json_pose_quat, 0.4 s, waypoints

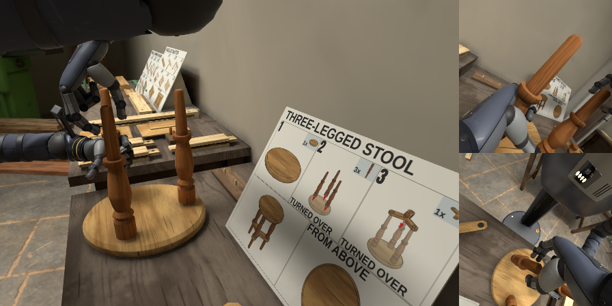R 358 -33 278, 37 -5 -93, -92 15 -37, 35, tips 15 22 124, 24 72 126, 6 72 125, -10 40 66, -21 39 60. L 394 73 155, 1 -99 -12, -99 1 -16, 44, tips 0 28 112, 19 -31 80, 6 -32 77, -8 -25 78, -18 -30 93. Base. Camera 260 -635 437, 47 80 -37, 86 -51 -2
{"right": {"position": [0.358, -0.033, 0.278], "rotation": [0.126, -0.637, 0.747, -0.143], "gripper": 0.035, "thumb": [0.015, 0.022, 0.124], "index": [0.024, 0.072, 0.126], "middle": [0.006, 0.072, 0.125], "ring": [-0.010, 0.040, 0.066], "little": [-0.021, 0.039, 0.060]}, "left": {"position": [0.394, 0.073, 0.155], "rotation": [0.427, 0.489, -0.567, 0.507], "gripper": 0.044, "thumb": [0.000, 0.028, 0.112], "index": [0.019, -0.031, 0.080], "middle": [0.006, -0.032, 0.077], "ring": [-0.008, -0.025, 0.078], "little": [-0.018, -0.030, 0.093]}, "base": [0.000, 0.000, 0.000]}

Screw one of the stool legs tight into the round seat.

{"right": {"position": [0.359, -0.033, 0.277], "rotation": [0.176, -0.907, 0.376, -0.072], "middle": [0.006, 0.071, 0.124], "little": [-0.021, 0.039, 0.059]}, "left": {"position": [0.394, 0.072, 0.152], "rotation": [0.427, 0.488, -0.566, 0.509], "thumb": [-0.001, 0.028, 0.113], "index": [0.019, -0.030, 0.081], "middle": [0.005, -0.033, 0.072], "ring": [-0.008, -0.025, 0.072], "little": [-0.015, -0.030, 0.093]}}
